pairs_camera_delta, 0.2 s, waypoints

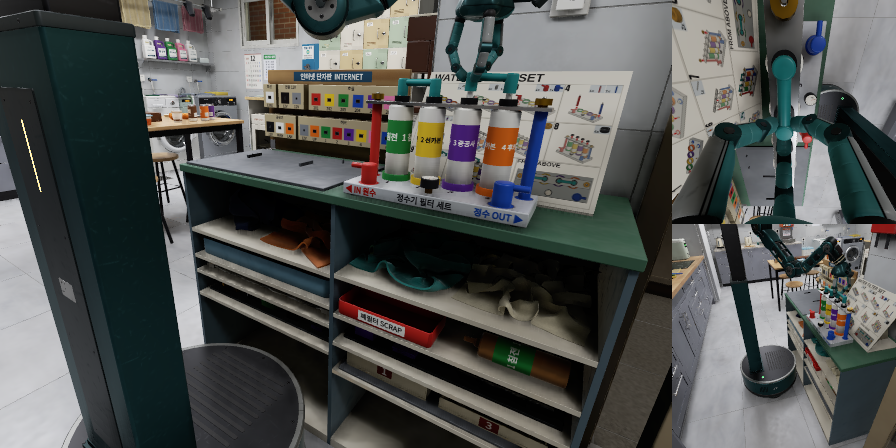R 260 -285 696, -4 93 36, -90 13 -43, 15, tips 0 -16 152, 14 8 152, -13 8 152. Base. Camera 983, 2 -94 -35

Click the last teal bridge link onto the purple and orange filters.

position x=+0 y=+7 z=+3 grip=-15 thumb thumb_x=+0 thumb_y=+18 thumb_z=-10 index index_x=-23 index_y=-14 index_z=-16 middle middle_x=+23 middle_y=-14 middle_z=-16 | base forward=+0 left=+0 turn_left=+0.0
